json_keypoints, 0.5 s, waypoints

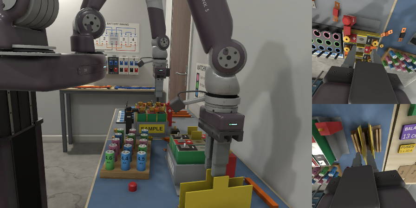R 467 -226 126, 0 0 -100, 27 -96 0, 20. L 322 338 179, 0 0 -100, 16 -99 0, 46. Base. Camera 360 -661 349, -5 98 -21, 100 6 3
{"right": {"points": [467.1, -225.8, 245.5, 461.5, -206.4, 125.5, 472.4, -244.8, 125.5]}, "left": {"points": [322.0, 337.8, 299.1, 326.7, 305.4, 179.1, 316.3, 370.2, 179.2]}, "base": [0.0, 0.0, 0.000]}

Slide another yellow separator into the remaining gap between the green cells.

{"right": {"points": [466.6, -225.8, 229.9, 461.3, -206.5, 109.9, 472.1, -244.8, 109.9]}, "left": {"points": [321.9, 337.6, 299.1, 326.7, 305.3, 179.1, 316.3, 370.1, 179.2]}}
